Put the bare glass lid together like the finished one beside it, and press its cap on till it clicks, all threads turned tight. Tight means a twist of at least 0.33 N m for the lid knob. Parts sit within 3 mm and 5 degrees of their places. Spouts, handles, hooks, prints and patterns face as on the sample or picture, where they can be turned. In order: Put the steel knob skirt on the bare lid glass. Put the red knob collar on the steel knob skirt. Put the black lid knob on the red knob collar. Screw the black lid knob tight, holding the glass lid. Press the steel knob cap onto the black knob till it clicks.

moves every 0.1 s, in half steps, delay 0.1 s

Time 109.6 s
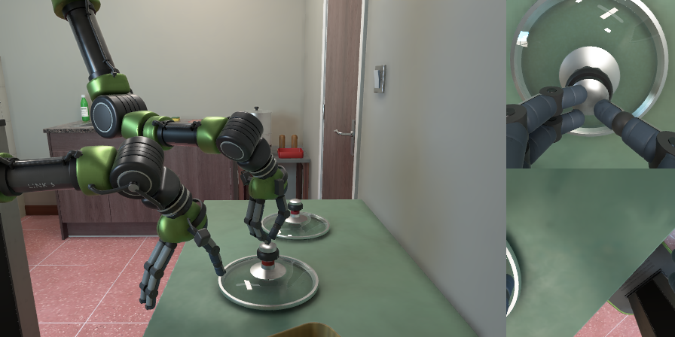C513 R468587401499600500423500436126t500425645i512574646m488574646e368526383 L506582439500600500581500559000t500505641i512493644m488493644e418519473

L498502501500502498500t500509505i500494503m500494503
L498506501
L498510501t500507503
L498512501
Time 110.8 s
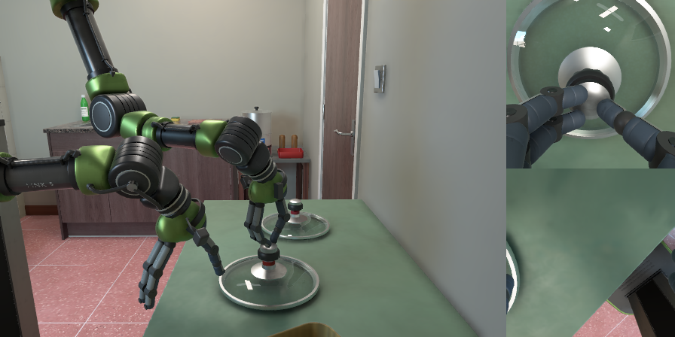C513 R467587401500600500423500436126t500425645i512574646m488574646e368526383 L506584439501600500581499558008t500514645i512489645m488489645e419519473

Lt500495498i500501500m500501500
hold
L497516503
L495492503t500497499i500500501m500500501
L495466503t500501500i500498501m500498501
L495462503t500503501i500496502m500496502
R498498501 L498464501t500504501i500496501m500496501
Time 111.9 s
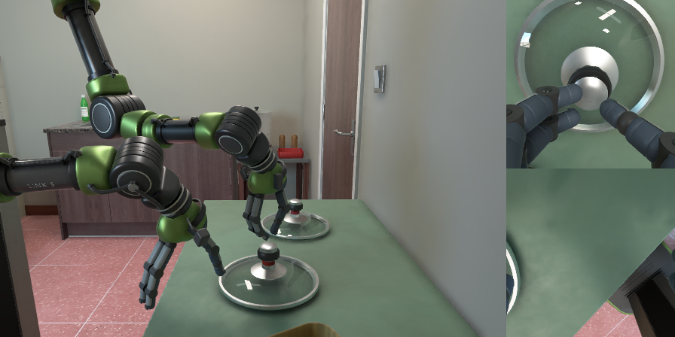C513 R467587401499600500423500436126t500425645i512574646m488574646e368526383 L506579439501600501581499558015t500517645i512485647m488484647e418519474

L500500500
hold
L498500500
L498500500
hold
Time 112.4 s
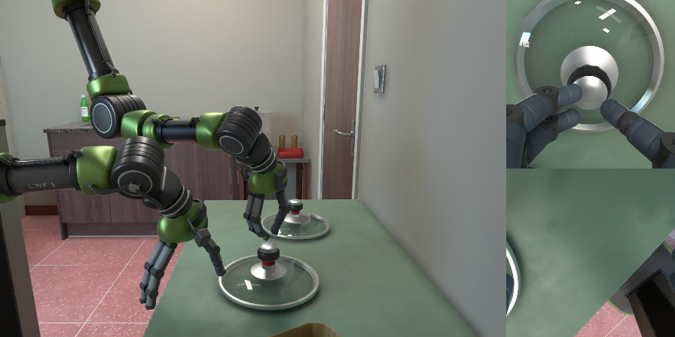C513 R468587401499600500423500436126t500425645i512574646m488574646e368526383 L506579439500600501581499558016t500517645i512484647m488484647e418519474

hold
hold
L488478505t500508500i500491500m500491500
L477456511t500517500i500483500m500483500
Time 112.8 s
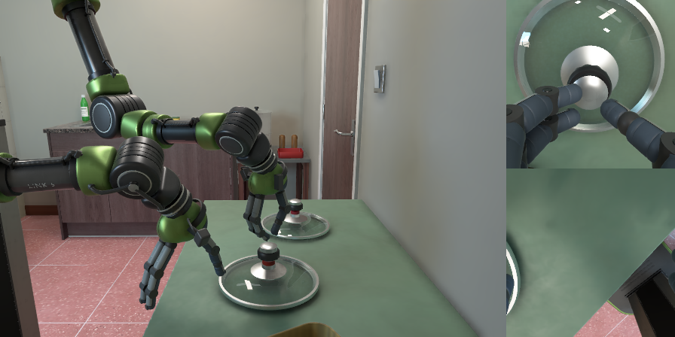C513 R468587401499600500423500436126t500425645i512574646m488574646e368526383 L506579439500600501581499558019t500519645i512483647m488483647e418519474

L454434520t500518500i500482500m500482500
L436426528
L424426533
L424430535
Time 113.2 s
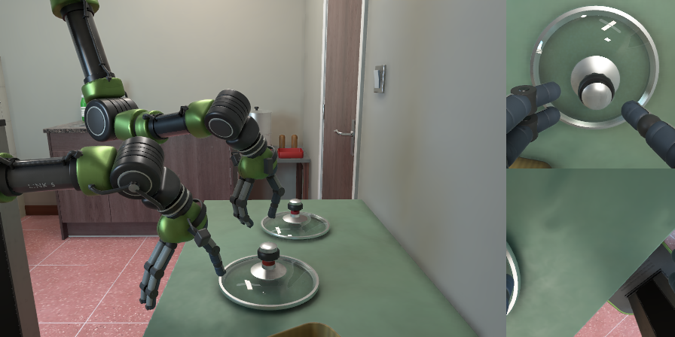C513 R467587401499600500423500436126t500425645i512574646m488574646e368526383 L498568442501600500581499558054t500536645i512466647m488466647e410522478

L433440531
L444452526
L463468516
L479482509
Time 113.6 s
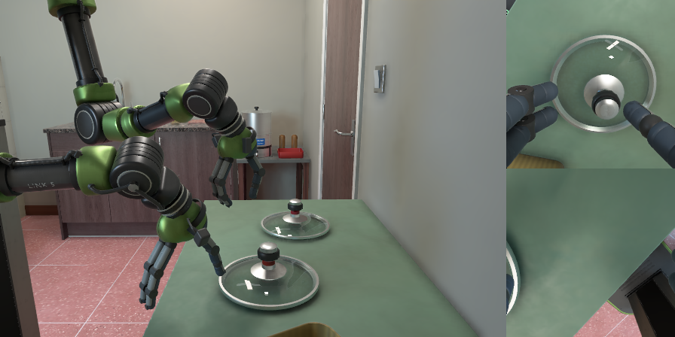C513 R467587401499600500423500436126t500425645i512574646m488574646e368526383 L489560447501600500581499559055t500537645i512465647m488465647e404524482

hold
hold
hold
hold
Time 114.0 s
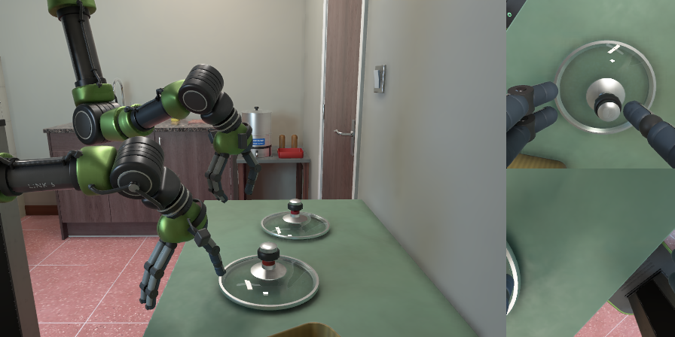C513 R468587401499600500423500436126t500425645i512574646m488574646e368526383 L488559447501600501581499558055t500537645i512465647m488465647e403524482

hold
hold
hold
hold
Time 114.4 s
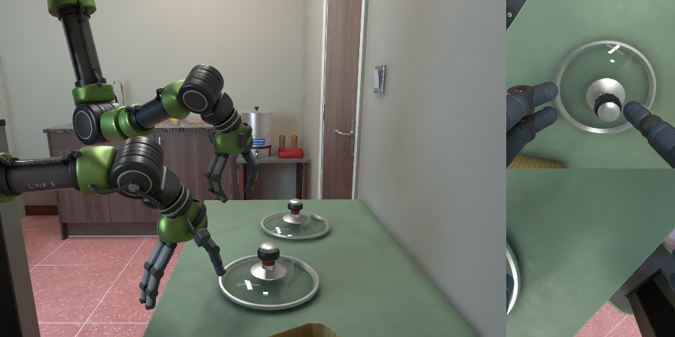C513 R467587401499600500423500436126t500425645i512574646m488574646e368526383 L488559447500600501581499558055t500537645i512465647m488465647e403524482

hold
